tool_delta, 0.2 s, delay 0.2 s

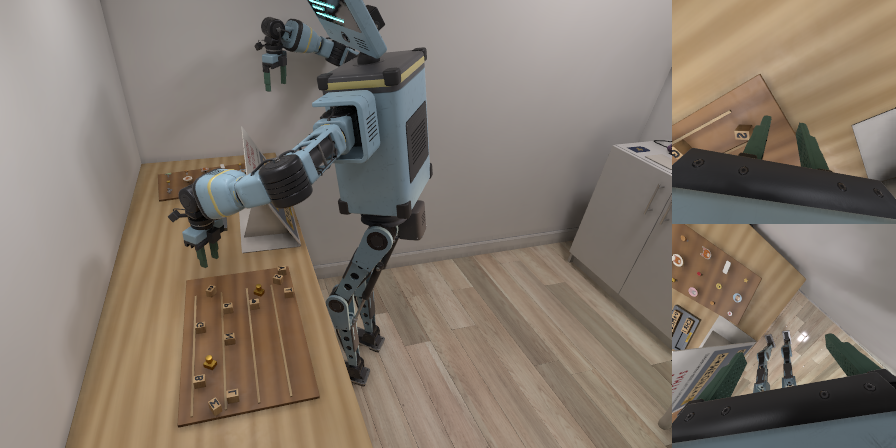R -229 493 1729, 0 100 0, 40 0 92, 110. L -348 777 966, 1 100 0, 46 0 89, 36. Base. Camera 849, 1 56 83, 100 -2 0

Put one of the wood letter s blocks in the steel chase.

R500500500 L450442515500500480500 B500500500
